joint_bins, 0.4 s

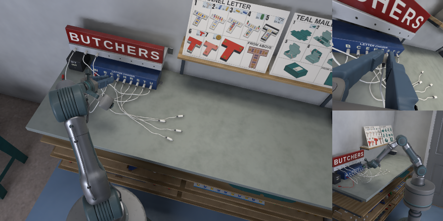R joints -30 34 107 85 -57 126, 677 135 167, 76 -53 -38, -50 -85 18, 10. Torso joints 104. Base. Camera -221 -193 1255, 57 1 -82, 12 -99 7

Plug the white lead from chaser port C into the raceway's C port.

140 141 95 94 172 115 0 128 128 128 128
